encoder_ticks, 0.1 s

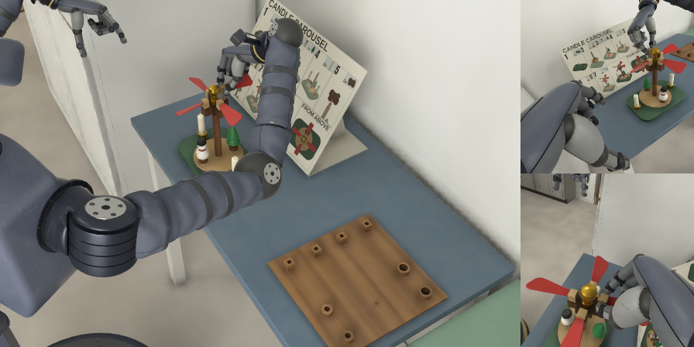R joints 72 20 -35 62 88 -97 -18, 608 -100 991, -35 24 -91, 49 87 4, 2, tips 15 34 124, 16 57 125, 7 45 63, -10 42 56, -22 41 51. L joints 62 47 -29 89 98 -84 -2, 562 215 1031, -15 -41 -90, -74 66 -17, 59, tips 15 3 125, 15 -97 125, 6 -44 74, -10 -40 66, -22 -39 60. Torso joints 595. Base. Camera -324 -739 1838, 61 36 -71, 50 -87 -1
2863,2275,1655,2749,3048,949,1840,2,15,34,124,16,57,125,7,45,63,-10,42,56,-22,41,51,2752,2578,1713,3059,3158,1092,2020,59,15,3,125,15,-97,125,6,-44,74,-10,-40,66,-22,-39,60,595,0,0,2048

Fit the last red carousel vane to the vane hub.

2853,2276,1654,2750,3045,954,1832,0,16,44,121,17,47,121,7,45,63,-10,43,56,-21,41,51,2753,2578,1712,3059,3158,1092,2020,59,15,3,125,15,-97,125,6,-44,74,-10,-40,66,-21,-39,60,595,0,0,2048
